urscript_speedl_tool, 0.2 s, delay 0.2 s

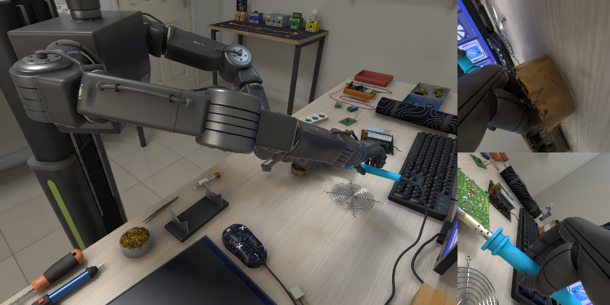R 369 457 586, 45 89 8, 65 -39 65, 16, tips 13 23 104, 18 51 105, 4 51 105, -11 51 102, -23 47 92. L 276 533 713, 57 43 70, -73 -12 67, 0, tips 14 -34 104, 14 -45 105, 6 -37 57, -8 -35 51, -18 -34 46. Base. Camera 553, 0 57 82, 100 1 0

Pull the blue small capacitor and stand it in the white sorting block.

speedl(in_tool([-0.006, 0.011, -0.025, 0.00, 0.00, 0.00]), a=5) # right
rq_move(251) # right
set_thumb([0.000, 0.000, 0.000]) # right
set_index([0.000, 0.000, 0.000]) # right
set_middle([0.000, 0.000, 0.000]) # right
set_ring([0.000, 0.000, 0.000]) # right
set_little([0.000, 0.000, 0.000]) # right
speedl(in_tool([0.000, 0.000, 0.000, 0.00, 0.00, 0.00]), a=5) # left
rq_move(255) # left
set_thumb([0.000, 0.000, 0.000]) # left
set_index([0.000, 0.000, 0.000]) # left
set_middle([0.000, 0.000, 0.000]) # left
set_ring([0.000, 0.000, 0.000]) # left
set_little([0.000, 0.000, 0.000]) # left
set_base([0.000, 0.000, 0.00])
